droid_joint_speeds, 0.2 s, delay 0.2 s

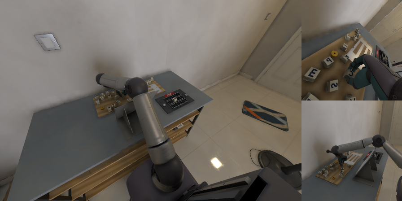R joints 4 55 28 54 -60 85 108, 698 -15 797, -1 0 -100, 14 -99 0, 18, tips 16 30 124, 24 64 125, 6 62 125, -10 40 65, -21 40 58. Torso joints 481. Base. Head -31 44. Camera 13 112 1370, 61 -37 -70, -51 -86 0

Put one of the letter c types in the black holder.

[0.19, -0.26, 0.05, 0.26, 0.01, -0.15, -0.23, 0.97, 0.000, 0.000, 0.000, 0.000, 0.000, 0.000, 0.000, 0.000, 0.000, 0.000, 0.000, 0.000, 0.003, 0.000, -0.008, 0.000, 0.000, 0.000, 0.00, 0.00, 0.00]
